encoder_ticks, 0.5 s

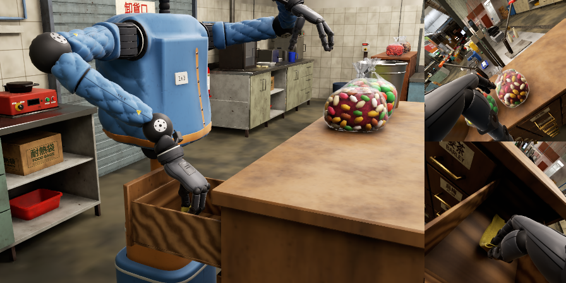R joints 91 82 -126 109 49 -33 51, 401 -449 897, -14 0 -99, 99 1 -14, 0, tips 17 37 125, 24 51 125, 6 50 126, -13 48 121. L joints 99 29 -67 104 65 -102 67, 515 106 1273, 0 0 -100, -100 0 0, 96, tips 17 13 122, 29 -106 123, 6 -107 125, -18 -107 121. Torso joints 455. Camera 919 -1270 1328, -47 85 -25, 88 48 -1
3089,2982,612,3290,2601,1670,2632,0,17,37,125,24,51,125,6,50,126,-13,48,121,3170,2379,1287,3234,2792,882,2810,96,17,13,122,29,-106,123,6,-107,125,-18,-107,121,455

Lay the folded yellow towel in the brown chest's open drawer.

3086,2977,609,3285,2623,1666,2617,0,19,56,119,23,44,122,6,44,123,-13,47,120,3170,2379,1287,3235,2792,882,2810,96,17,13,122,29,-106,123,6,-107,125,-18,-107,121,455
